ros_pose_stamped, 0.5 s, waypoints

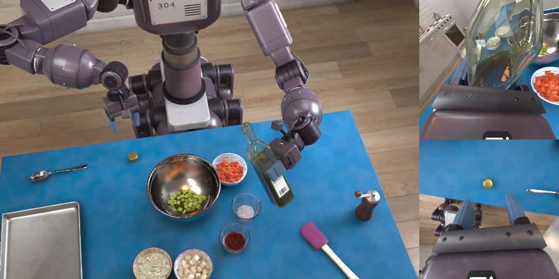R 538 -223 164, 35 2 -94, 36 -93 12, 62. L 805 169 209, 55 -82 -17, -75 -39 -53, 61. Camera 1526 -76 1431, -57 7 -82, 15 99 -2
right_pose: {position: {x: 0.5381, y: -0.2229, z: 0.1638}, orientation: {x: 0.966, y: 0.191, z: 0.174, w: 0.026}}
right_gripper: {position: 0.0621}
left_pose: {position: {x: 0.8047, y: 0.1687, z: 0.2085}, orientation: {x: 0.547, y: -0.535, z: 0.630, w: 0.129}}
left_gripper: {position: 0.0613}

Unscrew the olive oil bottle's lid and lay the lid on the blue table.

right_pose: {position: {x: 0.5378, y: -0.2229, z: 0.1637}, orientation: {x: 0.966, y: 0.190, z: 0.174, w: 0.026}}
left_pose: {position: {x: 0.7566, y: 0.2344, z: 0.2133}, orientation: {x: 0.547, y: -0.538, z: 0.565, w: 0.304}}
left_gripper: {position: 0.0514}
